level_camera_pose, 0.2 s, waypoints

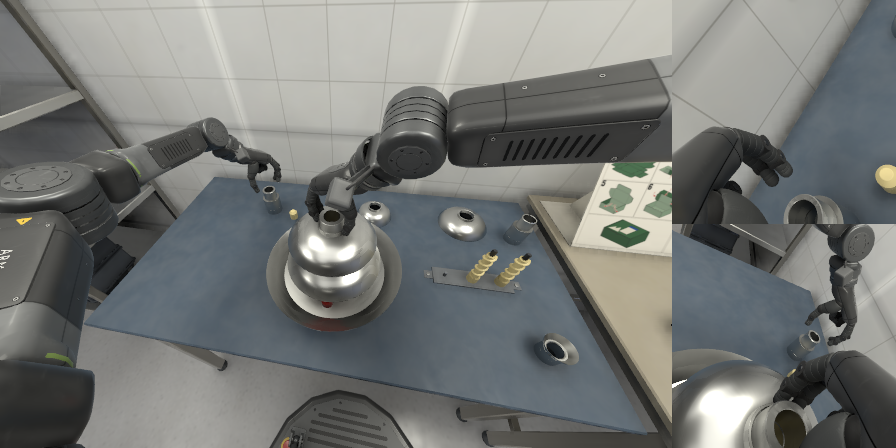R -14 307 289, -2 100 1, -77 -2 64, 47, tips 15 16 124, 24 79 125, 6 78 125, -10 43 56, -22 42 51. L -234 438 588, 0 100 0, -64 0 -77, 63, tips 15 -7 124, 24 -85 126, 6 -86 125, -10 -40 66, -21 -39 59. Base. Head 10 39. Camera 558, -2 74 68, 100 2 0
R497577322498600501423498564047t500500500i500500500m500500500r500500500l500500500 L441610397500600500436500423063t500500500i500500500m500500500r500500500l500500500 B500500500 E500500

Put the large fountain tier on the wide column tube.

R497578322498600501423498564033t501520497i499490499m500490498 L442610397500600500436500423063
